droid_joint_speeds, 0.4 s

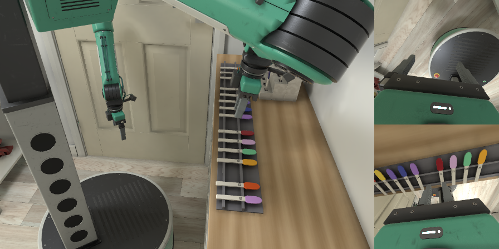R joints 64 68 -99 121 73 -66 90, 388 -312 925, -12 10 -99, -57 -82 -2, 27. L joints 27 33 -121 76 14 -36 104, 175 252 526, 0 0 -100, -2 -100 0, 110. Torso joints 797. Camera -77 -839 1412, 39 68 -62, 88 -48 1

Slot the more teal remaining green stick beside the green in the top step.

[-0.15, 0.28, -0.06, -0.30, 0.66, 0.11, -0.84, 0.76, 0.00, 0.00, 0.00, -0.01, 0.00, 0.00, 0.00, 0.00, 0.001]
